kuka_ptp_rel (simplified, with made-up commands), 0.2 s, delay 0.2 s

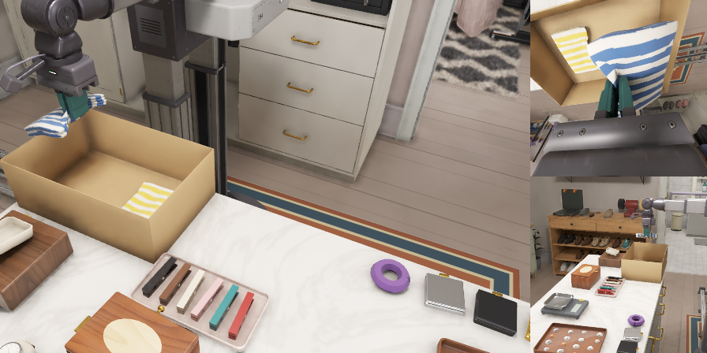R joints 94 93 93 0 -90 -3, 12 -584 226, 0 0 -100, -100 2 0, 7. Torso joints 839. Camera 621 -1117 693, -28 71 -65, 91 41 5

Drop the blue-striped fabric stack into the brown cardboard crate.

GRIP(0.0)
SET_torso({t1 -19.7})
